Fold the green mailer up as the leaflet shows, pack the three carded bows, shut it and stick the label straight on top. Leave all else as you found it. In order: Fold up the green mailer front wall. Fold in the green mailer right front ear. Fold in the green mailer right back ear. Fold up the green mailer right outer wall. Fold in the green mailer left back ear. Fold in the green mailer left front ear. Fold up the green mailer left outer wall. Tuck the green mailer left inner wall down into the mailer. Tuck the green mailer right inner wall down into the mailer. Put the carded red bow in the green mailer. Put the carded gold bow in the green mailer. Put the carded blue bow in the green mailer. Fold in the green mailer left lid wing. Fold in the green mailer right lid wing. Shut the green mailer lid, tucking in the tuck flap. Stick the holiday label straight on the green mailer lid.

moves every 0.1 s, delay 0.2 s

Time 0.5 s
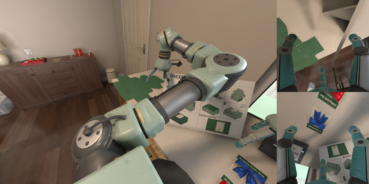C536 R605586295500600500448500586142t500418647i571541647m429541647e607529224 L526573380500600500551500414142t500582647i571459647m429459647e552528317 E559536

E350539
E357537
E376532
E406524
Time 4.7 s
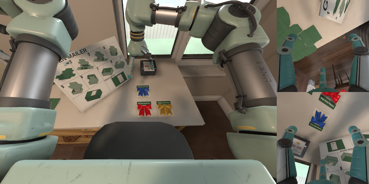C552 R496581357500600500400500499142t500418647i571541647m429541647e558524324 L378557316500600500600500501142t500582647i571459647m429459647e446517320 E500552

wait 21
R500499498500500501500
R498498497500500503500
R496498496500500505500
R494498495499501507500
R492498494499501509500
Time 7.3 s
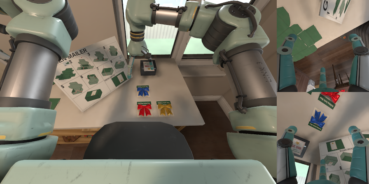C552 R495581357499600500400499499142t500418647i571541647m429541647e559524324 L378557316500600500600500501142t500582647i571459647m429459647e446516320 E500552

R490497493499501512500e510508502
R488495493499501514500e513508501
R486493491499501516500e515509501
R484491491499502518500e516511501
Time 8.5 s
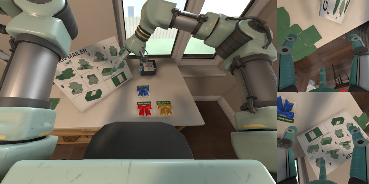C552 R480571352447585501416447506142t500418647i571541647m429541647e574532324 L378557316500600500600500501142t500582647i571459647m429459647e445516320 E500552

R501481528511517518500e520510495
R504482531513517516500
R505481530513517516500
R506478529514515516500
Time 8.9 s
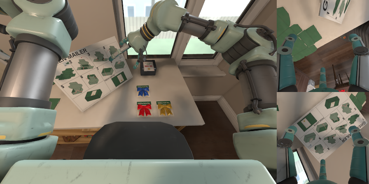C552 R478565360431570520431429513142t500418647i571541647m429541647e582537322 L378557316500600500600500501142t500582647i571459647m429459647e445516320 E500552

R506476525514513518500e516510495
R506473520514511518500e515509495
R506470515514508519500e516507494
R505467508515505520500e515507494
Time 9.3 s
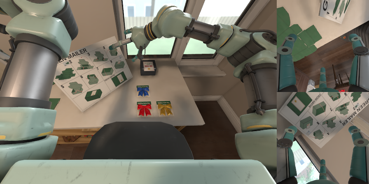C552 R480557371425552541447416511142t500418647i571541647m429541647e587539321 L378557316500600500600500501142t500582647i571459647m429459647e445516320 E500552

R505466501515502520500e517510493
R504466494515498520500e516510493
R503467486514495519500e515509493
R503469480514492518500e516508492
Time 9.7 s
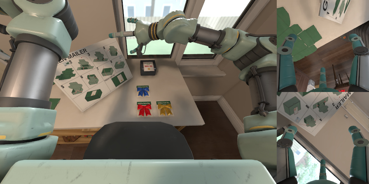C552 R481547374419528552467405500142t500418647i571541647m429541647e593541318 L378557316500600500600500501142t500582647i571459647m429459647e445516320 E500552

R505472475513489516500e518510491
R509477473513487515500e518509490
R515481475512486513500e520507488
R519488475511484510500
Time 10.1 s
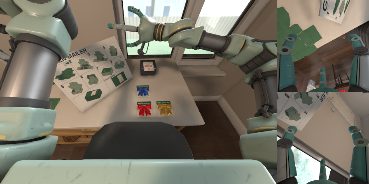C552 R482537368412504547487402484142t500418647i571541647m429541647e598543316 L378557316500600500600500501142t500582647i571459647m429459647e445516320 E500552

R521493474511482505500
R519498467511480500500e519500486
R514502458512477495500e515495488
R508509447511475490500e513492489
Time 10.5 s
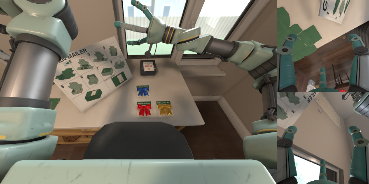C552 R487533360405490530501404472142t500418647i571541647m429541647e605546311 L378557316500600500600500501142t500582647i571459647m429459647e445516320 E500552

R506517441511474485500e509488491
R507524439510474481500e508484491
R511532442509475477500e506483492
R516538446507477474500e506485492
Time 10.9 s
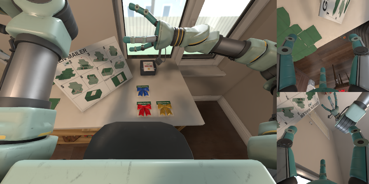C552 R491536343400498503501408460142t500418647i571541647m429541647e610543307 L378557316500600500600500501142t500582647i571459647m429459647e445516320 E500552

R522543453506480471500e506486492
R528545460505483469500e506487492
R533546467504487468500e505487492
R538546474504490467500e504486492
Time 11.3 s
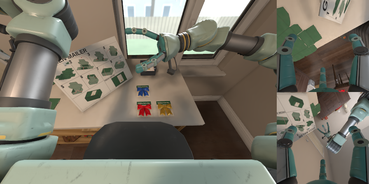C552 R496549326405526480487414451142t500418647i571541647m429541647e613538304 L378557317500600500600500501142t500582647i571459647m429459647e445516320 E500552

R542544481504494466500e505487491
R545541487504496466500e504488492
R547537493504499467500e503489493
R547533497504502468500e504490493
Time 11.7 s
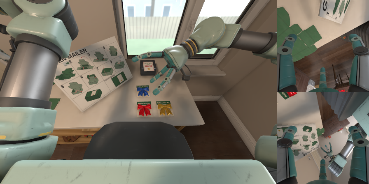C552 R509565318423558472463425445142t500418647i571541647m429541647e616534301 L378557317500600500600500501142t500582647i571459647m429459647e445516320 E500552

R547528500504504469500e504490493
R547524502504506471500e503490493
R546519504505507473500e502492494
R544515506505509474500e503492494
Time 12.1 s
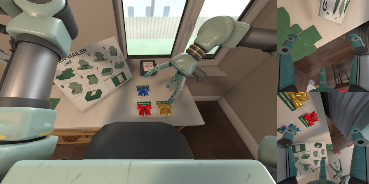C552 R525577318447582477439444443142t500418647i571541647m429541647e618531298 L378557317500600500600500501142t500582647i571459647m429459647e445516320 E500552

R542512506505510476500e502493495
R539508507505510478500e502493495
R536506506505510480500e502494495
R533503506505510483500e501495496
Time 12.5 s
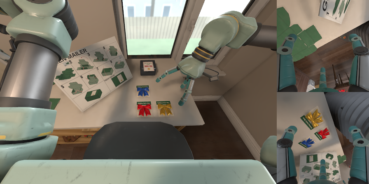C552 R540583320470594486421467448142t500418647i571541647m429541647e619529295 L378557317500600500600500501142t500582647i571459647m429459647e445516320 E500552

R529501505505509485500e502496496
R526500505505509487500e501496497
R522499504505508488500e500496498
R519499503504507490500e500496498
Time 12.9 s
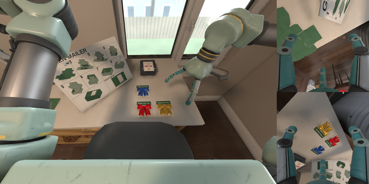C552 R551584323487599494412485456142t500418647i571541647m429541647e621527293 L378557317500600500600500501142t500582647i571459647m429459647e445516320 E500552

R515498502503506492500e500498499
R512498501502504494500e500499500
R508498501502503496500
hold
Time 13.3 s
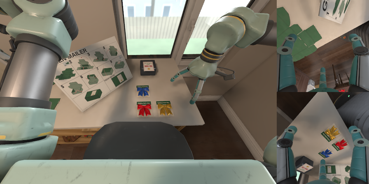C552 R558584324497600499407496462142t500418647i571541647m429541647e621526291 L378557317500600500600500501142t500582647i571459647m429459647e445516320 E500552

hold
hold
R500498499500500499500
hold
hold
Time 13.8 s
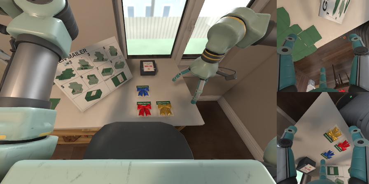C552 R559584325499600500407499464142t500418647i571541647m429541647e621526291 L378557317500600500600500501142t500582647i571459647m429459647e445517320 E500552

hold
B500502500
B499507500
B497513500
B496520500
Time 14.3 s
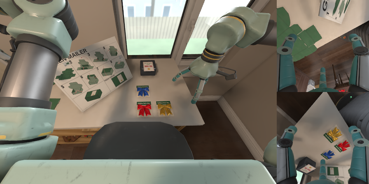C552 R559584325500600500407500464142t500418647i571541647m429541647e621525291 L378557317500600500600500501142t500582647i571459647m429459647e445517320 E500552

B495526501
R497498498 B494532501
B493537501
B493542501
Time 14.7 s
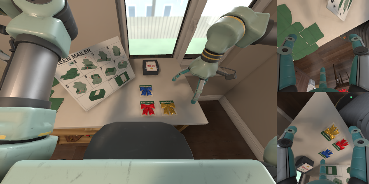C552 R559584325500600500407500464142t500418647i571541647m429541647e620525291 L377557316500600500600500501142t500582647i571459647m429459647e444517320 E500552

B492547501
B490552501
B489557501
B489561501
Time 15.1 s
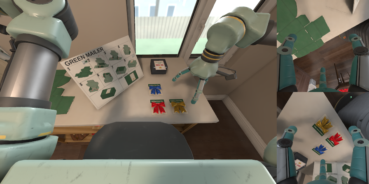C552 R559584325500600500407500464142t500418647i571541647m429541647e620525291 L378557317500600500600500501142t500582647i571459647m429459647e444517320 E500552

B488565502
B487568502
B487571502
B487573501
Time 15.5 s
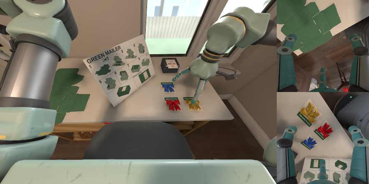C552 R559584325500600500407500464142t500418647i571541647m429541647e621525291 L378557316500600500600500501142t500582647i571459647m429459647e445517320 E500552

B486575501
B486576502
B486577502
B486577502
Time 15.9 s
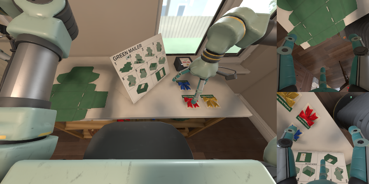C552 R559584325500600500407500464142t500418647i571541647m429541647e621525291 L378557317500600500600500501142t500582647i571459647m429459647e445517320 E500552

B486577501
B486576502
B486575502
B486573502
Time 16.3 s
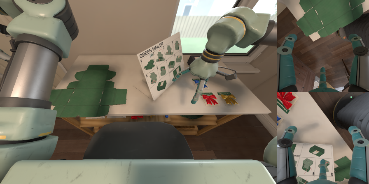C552 R560584325500600500407500464142t500418647i571541647m429541647e621526291 L378557317500600500600500501142t500582647i571459647m429459647e445517320 E500552

B487571501
B487568501
B488565501
B489562502
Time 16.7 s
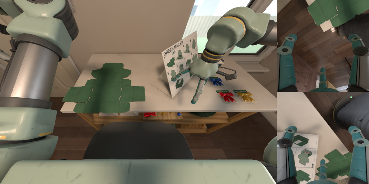C552 R560584325500600500407500464142t500418647i571541647m429541647e622525291 L378557317500600500600500501142t500582647i571459647m429459647e446517320 E500552

B490558501
B490553501
B491548501
B492543501
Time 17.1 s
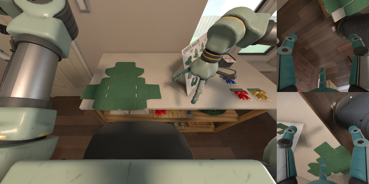C552 R560584325500600500407500464142t500418647i571541647m429541647e622525291 L378558317500600500600500501142t500582647i571459647m429459647e446517320 E500552

B493538501
B494532501
B495526501
B496520500
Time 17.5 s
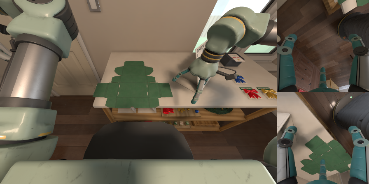C552 R560584325500600500407500464142t500418647i571541647m429541647e622525291 L378558317500600500600500501142t500582647i571459647m429459647e446517320 E500552

B497514500
B499508500
hold
hold
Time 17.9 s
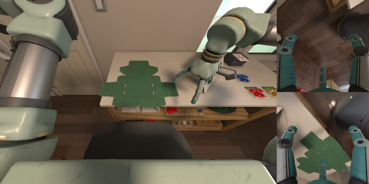C552 R560584325500600500407500464142t500418647i571541647m429541647e622526291 L378558317500600500600500501142t500582647i571459647m429459647e446517320 E500552

hold
hold
hold
hold
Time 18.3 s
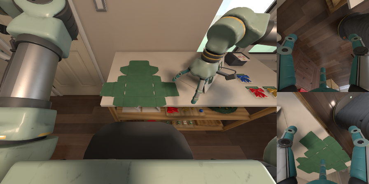C552 R559584325500600500407500464142t500418647i571541647m429541647e621525291 L378557317500600500600500501142t500582647i571459647m429459647e445517320 E500552

hold
hold
hold
hold
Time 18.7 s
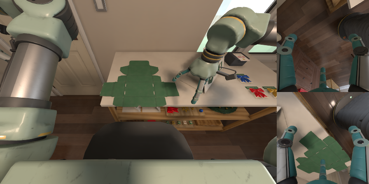C552 R560584325500600500407500464142t500418647i571541647m429541647e621525291 L378557317500600500600500501142t500582647i571459647m429459647e445517320 E500552

L499499498
L498499497499499501500
L497499496497498502500
L496499496496497503500
L496499495494497504500
L495499494493496506500
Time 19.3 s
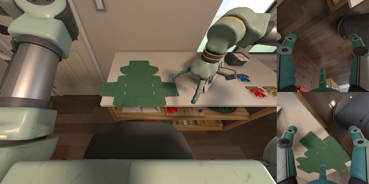C552 R560584325500600500407500464142t500418647i571541647m429541647e621525291 L378557316499600498600501503142t500582647i571459647m429459647e445517320 E500552

L494499492491495507500
L492498492490494508500
L491497491489493510500
L491496491488493511500
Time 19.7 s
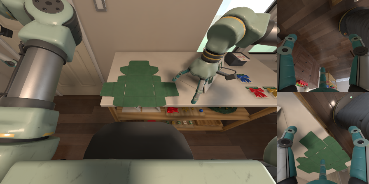C552 R560584325500600500407500464142t500418647i571541647m429541647e621525291 L376557314493599490599508507142t500582647i571459647m429459647e446521322 E500552

L491495490487492513500
L491493490485492515500
L491491491484491517500e506529507
L492489492483491518500e507530506
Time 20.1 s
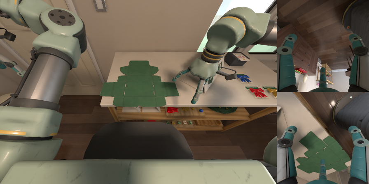C552 R560584325500600500407500464142t500418647i571541647m429541647e621525291 L373556311483595475597521513142t500582647i571459647m429459647e446527324 E500552

L492487493483491520500e508531505
L494485494482491522500e507537505
L495482497481492525500e508542504
L498479500480493527500
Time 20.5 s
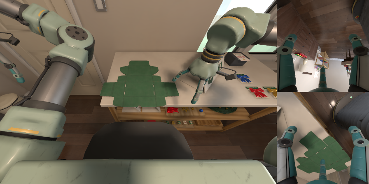C552 R560584325500600500407500464142t500418647i571541647m429541647e621525291 L370552308468584456589543516142t500582647i571459647m429459647e448536326 E500552

L500476503480494529500
L504474507480495530500
L507472511481496532500
L510471515482498534500
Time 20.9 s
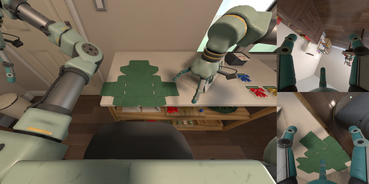C552 R560583325500600500407500464142t500418647i571541647m429541647e621525291 L369544308451560437571570510142t500582647i571459647m429459647e450549327 E500552

L513471517483500533500
L514471518485502531500e495547492
L515473518487504528500e490542492
L513474516490505525500e484537492
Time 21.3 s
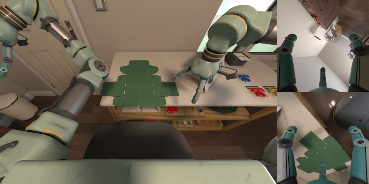C552 R560583325500600500407500464142t500418647i571541647m429541647e621525291 L372534313437525427542591495142t500582647i571459647m429459647e451564326 E500552

L512476514492507522500e481533492
L511476513494508519500e476529492
L511477513494509517500e472526492
L511478514493510515500e469523492
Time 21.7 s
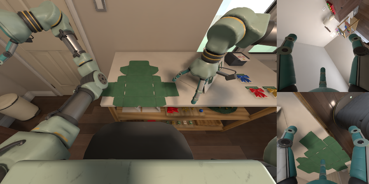C552 R560584325500600500407500464142t500418647i571541647m429541647e621526291 L376526318429498429515597483142t500582647i571459647m429459647e448578323 E500552

L513480516492511514500e468522490
L515482519490513514500e467521489
L518485523487514514500e466521487
L521490527484514514500e465520486
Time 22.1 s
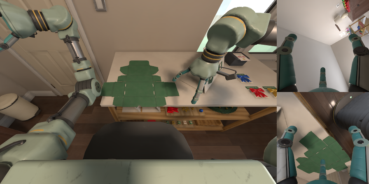C552 R560584325500600500407500464142t500418647i571541647m429541647e621525291 L380519324424481439496597475142t500582647i571459647m429459647e438586321 E500552

L525495532482514514500e465520484
L528502536479514515500e464519482
L531509539475514515500e463519480
L532516540471513516500e460518477
